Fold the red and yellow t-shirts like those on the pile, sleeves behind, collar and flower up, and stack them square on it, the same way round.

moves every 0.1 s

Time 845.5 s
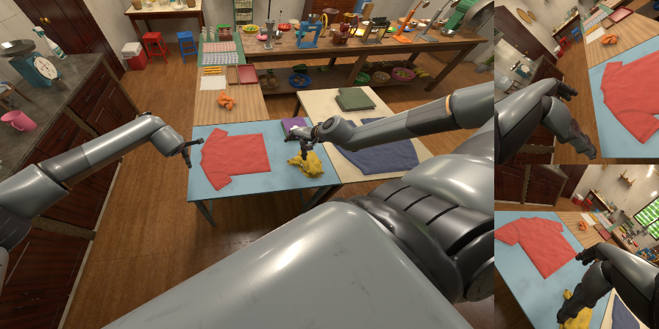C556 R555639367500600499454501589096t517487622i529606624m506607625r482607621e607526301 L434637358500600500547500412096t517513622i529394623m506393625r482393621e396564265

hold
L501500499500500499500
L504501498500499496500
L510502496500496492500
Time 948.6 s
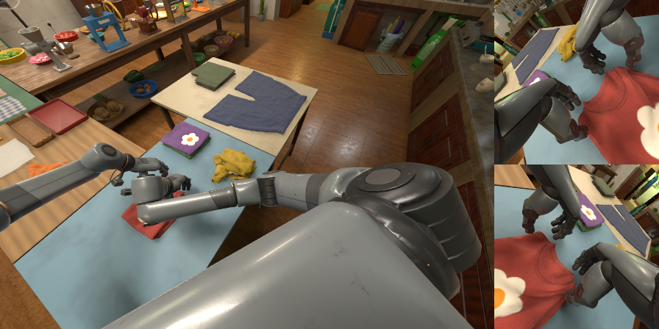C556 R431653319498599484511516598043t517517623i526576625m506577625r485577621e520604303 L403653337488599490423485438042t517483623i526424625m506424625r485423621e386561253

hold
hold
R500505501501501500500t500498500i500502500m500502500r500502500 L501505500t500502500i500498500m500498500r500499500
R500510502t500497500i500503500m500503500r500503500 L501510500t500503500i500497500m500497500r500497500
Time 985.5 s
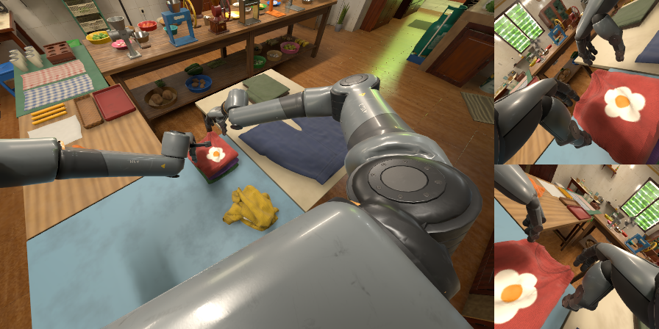C556 R466636393494600504419493559065t517506624i527588625m506588625r484588621e563558338 L443636362498600506532507405071t516497624i528410625m506410625r484410621e405538277

R498506498498505498500t500497500i500502500m500502500r500502500 L513505499498501500500t500503500i500497500m500496500r500496500e507501505
R498507497498505498500t500493500i501506500m500506500r499506500 L512506498497501499500t500508500i501492500m500492500r499492500e507503505
R498506497499505497500t500497500i500502500m500503500r500502500 L512506499497501499500t501504500i500496500m500497500r500496500e509502506
R497505498499505497500t500494500i501506500m500506500r499506500 L513506499497501499500t501508499i501492499m500492499r499492499
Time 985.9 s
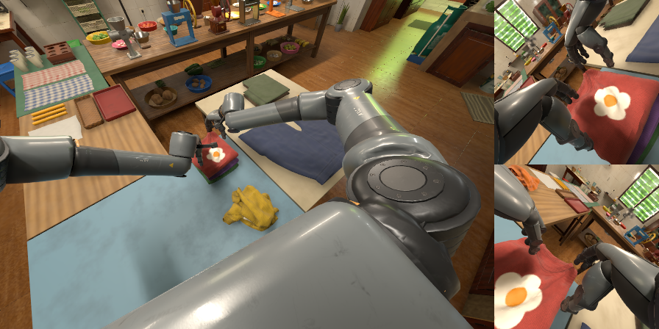C556 R465639392498600501424498565076t517500624i528593625m506593625r483593621e561560338 L449639361499600502531503405085t516504624i528402625m506403625r483403622e409539280

R497506498499504498500 L512506498498501499500t500504500i500497500m500496500r500496499
R499508499499502499500 L507507499t500507499i501494499m500493500r499493500
R499511499 L502510499t500502500i500499500m500498500r500498500
R499512500 L500510500t500503499i500497499m500496500r500496500
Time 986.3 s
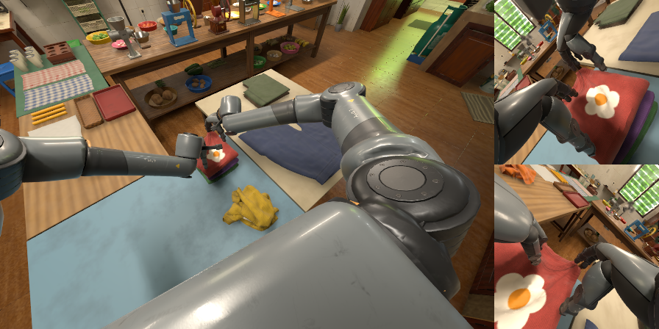C556 R464643391500600500426500568083t516497624i528596625m506597625r483597621e558562338 L452643361500600501530501405096t517510623i529397624m506396625r482396621e411542281

R499512501 L499511500t500501500i500499500m500499500r500499500
R499512501e494504500 L500511500t500502499i500498499m500497500r500498500
R499512501 L500510500
R499510501 L500510500i500498499r500499500
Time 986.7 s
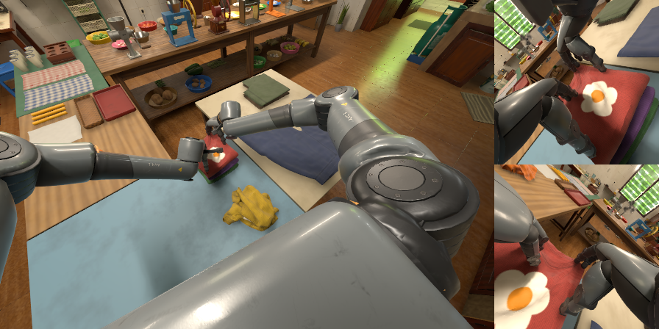C556 R464648392500600500426500568084t516497624i528597625m506597625r483597621e556565337 L452647361500600501530501405096t517512622i529398625m506394625r482394621e411546281

R500511501 L500510499r500499500
R499509502 L500509499
R499508502 L500508500
R499507502 L500507500e504502502
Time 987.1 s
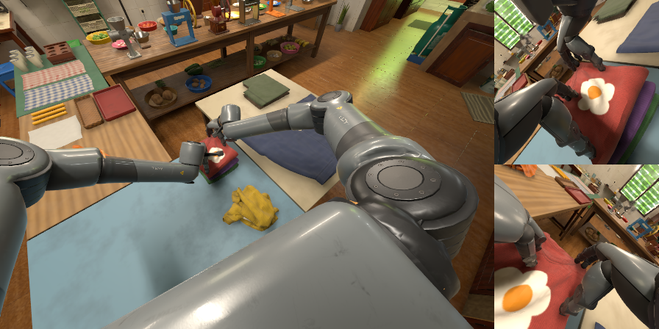C556 R463652393500600500426500568084t517496624i528597625m506597625r483597621e554567337 L452651361500600501530501405096t517512622i529398625m506393625r482393621e412549281

R499507502 L500506500e504501502
L500504500i501495498e501501500
L500503500499500500500t501500500i501494498m500499500e500503500
R501501500500501500500 L501502500i501493498e500503500
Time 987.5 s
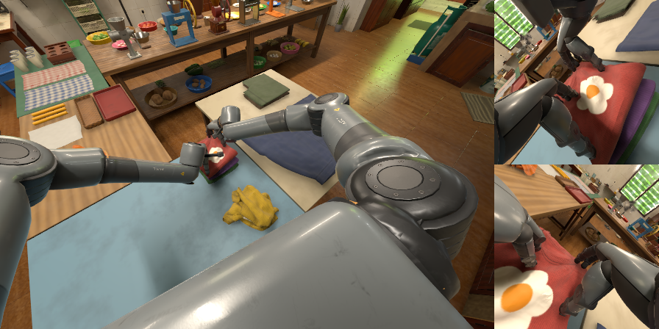C556 R463654393500600500426500568084t517496624i528597625m506597625r483597621e553568337 L452653361500600501530501405096t516513622i529398625m506393625r482393621e413549282

Rm500501500 Li501494498e501501500
Li500496498
hold
R500500500 L500501499t501498500i500499500m500502500r500502500
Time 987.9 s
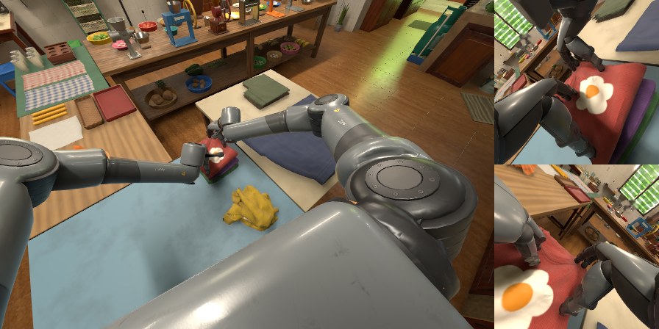C556 R463654393500600500427500568085t517496624i528597625m506597625r483597621e553569337 L452653361500600500530501405096t517513621i529393623m506393625r482393621e413550282

R502492501501500500500 L499493496501500500500i500499500
R503484500501500501500t501501500 L498485493502500500500t501496501i500501501m500504500r500503500
R504479499501500502500 L497480492502500500500t500496501i500504501m500504500
R503478498502500502500 L497478491502500501500t499496502i499505502m500504500r500503500e490482495
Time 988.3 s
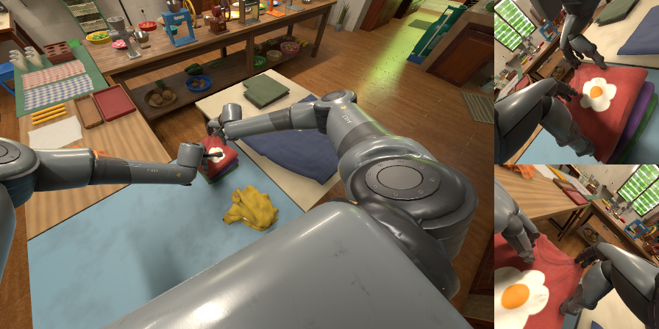C556 R465649393499600501427498568084t517497624i528597625m506597625r483597621e557566337 L451648358499600503530503405096t518509622i529395624m506396624r482396621e409546280

R503479498502500502500t500499500e508497502 L497479490502500501500t499499501m500502500e491481494
R503480499501500502500e511488501 L497479491t499498501i500504501m500502500r500503500e489483494
R504480500501499502500 L497479492502500500500m500502500e490484492
R503481499501499501500 L497482491502500501500
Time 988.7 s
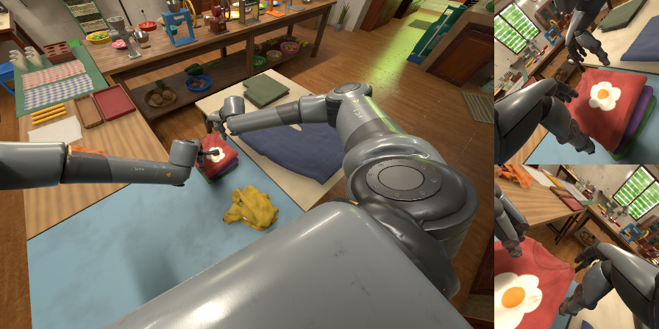C556 R466639392496600504427494568085t517496624i528597625m506597625r483597621e563561337 L450638354498600506530506405091t517507623i528400625m506399624r483399621e405538277

R501488499501500501500 L498488494
R501496499
hold
hold
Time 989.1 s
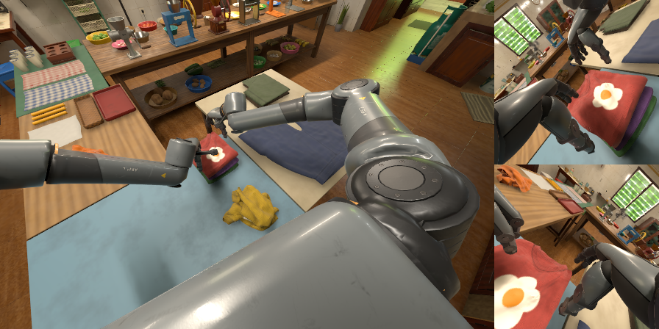C556 R466636392495600505427493568085t517496624i528597625m506597625r483597621e564560337 L450634353498600507530507405090t517506624i528400625m506400624r483400621e404536276

hold
hold
B496500498
B486500493
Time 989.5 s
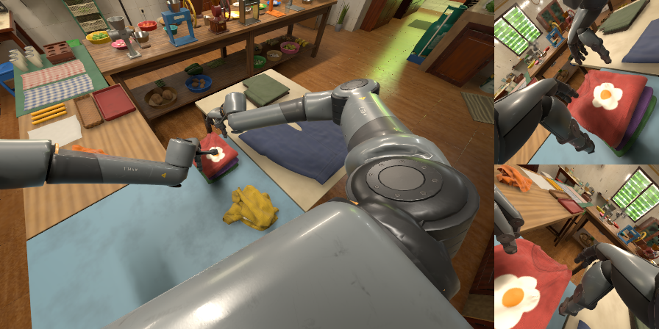C556 R467636392495600505427493568085t517496624i528597625m506597625r483597621e565560337 L450635353498600507530507405090t517506624i528400625m506400624r483400621e404536275

R500499499 B472500486
B459501477
R504496495 L504496495 B449502471
R505496495 B443502470
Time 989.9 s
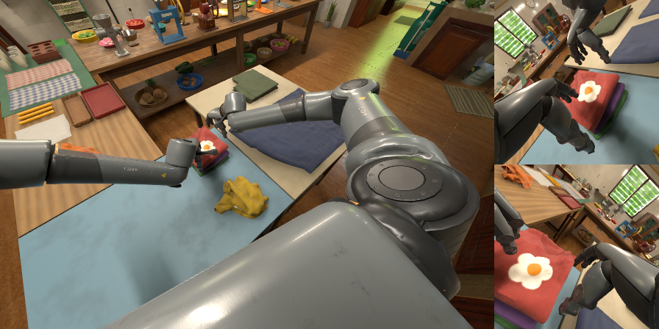C556 R467636391495600504427494568085t517496624i528597625m506597625r483597621e569559332 L450635352498600506530506405090t517506624i528400625m506400624r483400621e407535272

R503497497 B442502473
B447502475
B455501479
B466501486
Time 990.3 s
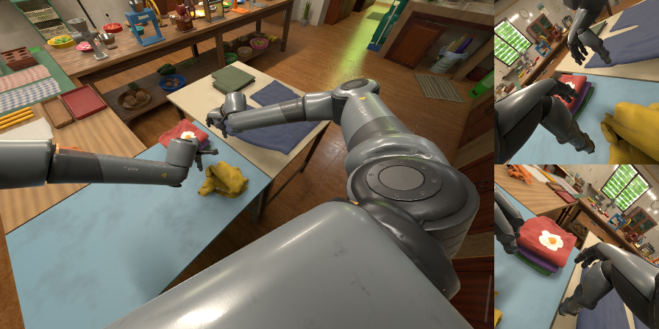C556 R466635393495600505427493568085t517496624i528597625m506597625r483597621e564560338 L450634353497600507530507405090t517506624i528400625m506400624r483400621e404536277

R498501502 B480501492
hold
hold
R497504503 L497503503
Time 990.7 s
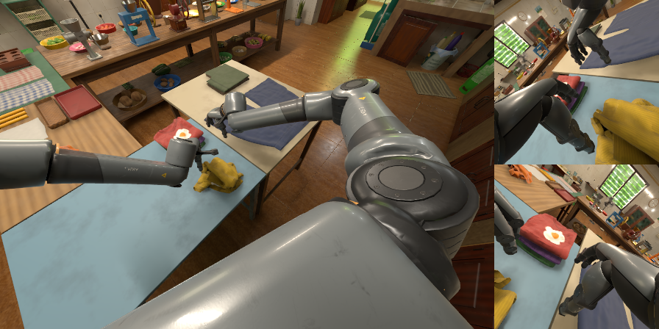C556 R466635392494600505427493568085t517496624i528597625m506597625r483597621e564560337 L450634353497600507530507405090t517506624i528400625m506400624r483400621e404536276

hold
hold
hold
hold
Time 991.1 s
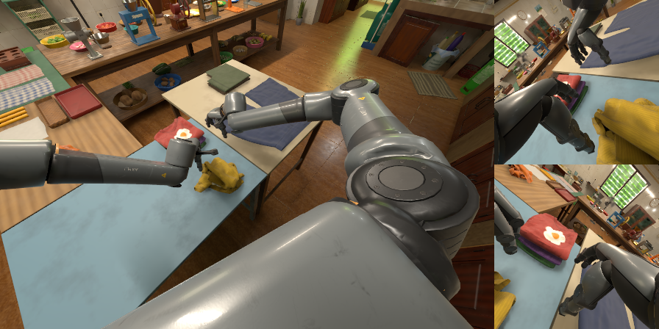C556 R466636392495600505427493568085t517496624i528597625m506597625r483597621e564560338 L450634353498600507530507405090t517506624i528400625m506400624r483400621e404536276

hold
B500500500
R500497500e500497500 L500497500e500497500
R500490499e500491500 L501490499e500491500
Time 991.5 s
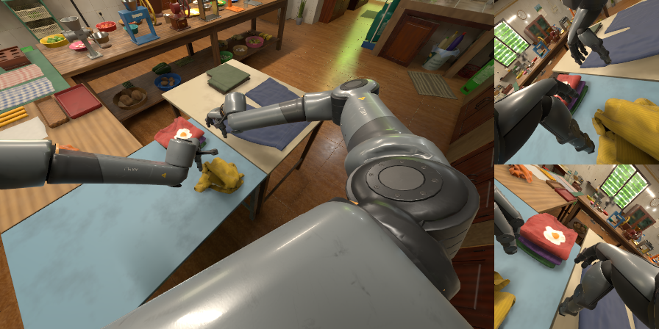C556 R466636392495600505427493568085t517496624i528597625m506597625r483597621e564560337 L450635353498600507530507405090t517506624i528400625m506400624r483400621e404536275

R500482499e500484500 L501482499e500484500
R500477500e501478500 L500477500e499478499
R500476500e501477500 L499476500e499477499
R500478500e501478500 L500478500e500478500
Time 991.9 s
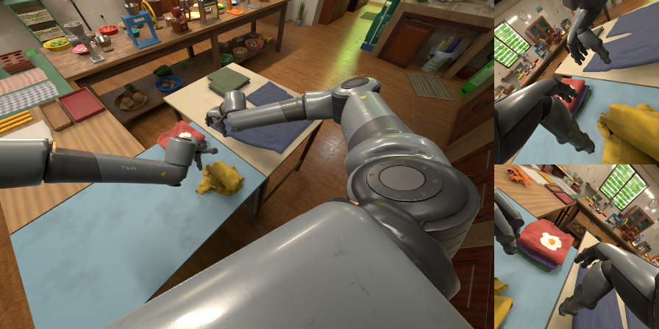C556 R466634392495600505427493568085t517496624i528597625m506597625r483597621e564559337 L450633353498600507530507405090t517506624i528400625m506400624r483400621e404535275

R501480500e501480500 L500480500e500480500
R501481500e501482500 L500481500e500481500
R500483500e500483500 L500483500e500483500
R500484500e499484500 L500484499e500484500
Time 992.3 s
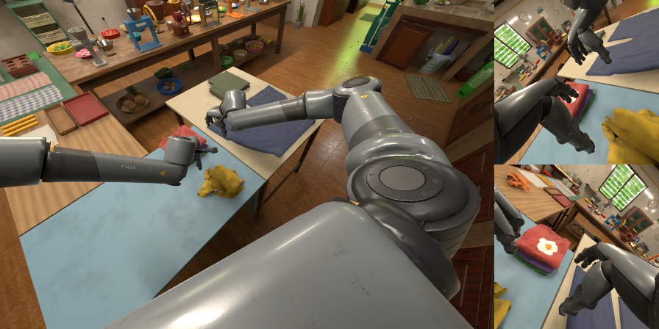C556 R466634392495600505427493568085t517496624i528597625m506597625r483597621e564558337 L450633353498600507530507405090t517506624i528400625m506400624r483400621e404534275

R500482500e500482500 L500482499e500482500
R500482499e500482500 L500482500e500483500
R500483499e499483500 L500484500e500484501
R500487500e498485500 L501487500e501485502
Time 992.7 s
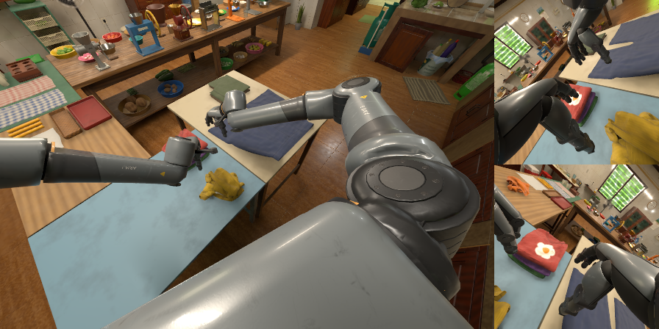C556 R466634392495600505427493568085t517496624i528597625m506597625r483597621e565559337 L450633353498600507530507405090t517506624i528400625m506400624r483400621e404535275

Re498492500
hold
hold
hold
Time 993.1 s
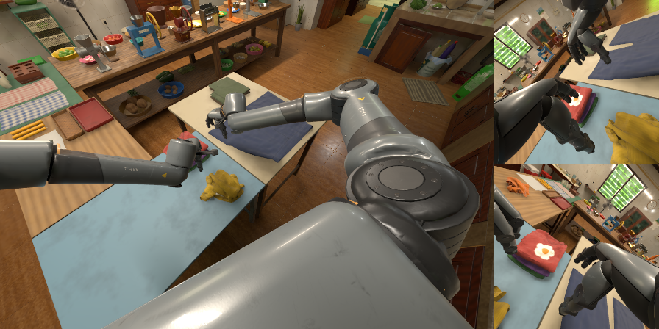C556 R466636392495600505427493568085t517496624i528597625m506597625r483597621e564560337 L450635353498600507530507405090t517506624i528400625m506400624r483400621e404536276

hold
R497501496500497500500t500502500i500498500m500498500r500498500 L502503495500502500500t500498500i500501500m500502500r500502500
R495503493500493500500t500505501m500499500r500497500 L504508492500504500500t500496501r500505500
R494505492500492500500t500516501i499492501m500495500 L504510491500505500500t500485502i500507501m500505500
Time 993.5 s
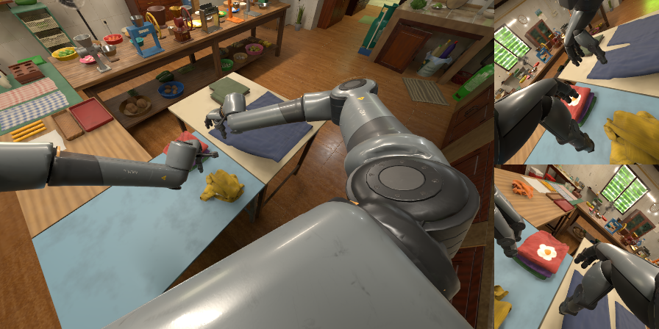C556 R465637391495600504425493565083t517497624i528596625m506597625r483596621e563560337 L450636352498600507527507404088t517505624i528401625m506401624r483401621e403537276

R494506492500492500500t499503500i500496500r500497500 L504510491500505500500t500496500i500503500r500504500
R494506492500492500500t500504500i500496500m500498500 L505510491500505500500i500503499m500505500r500503500
R494505493500492500500t500511500i499492500m500495500r500496500 L506509491500506499500t500503498i500501499m500505500r500505500
R495505493500493500500t500498499i500501500m500499500 L506509491500506499500t500499499i500503499
